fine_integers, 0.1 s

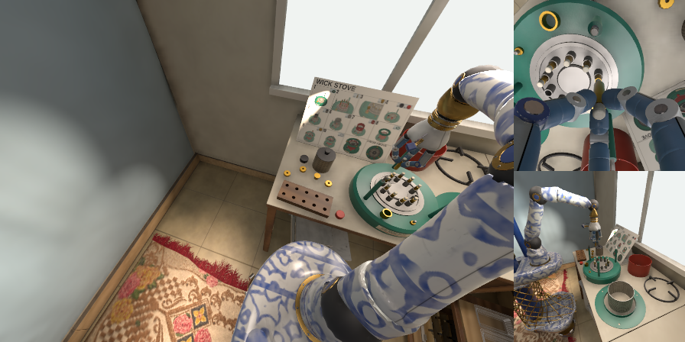R 499 -145 1047, 0 0 -100, 93 38 0, 7, tips 0 -12 146, 10 5 146, -9 5 146. Base. Camera -4 172 1520, 55 18 -81, 32 -95 0
49935,-14531,104691,17527,26053,-64,666,0,-1186,14580,1014,539,14594,-930,517,14598,0,0,0

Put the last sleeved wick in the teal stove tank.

49753,-19861,104818,18048,25603,-133,0,0,-174,14052,-211,-228,13883,269,-254,13815,3,-6,0
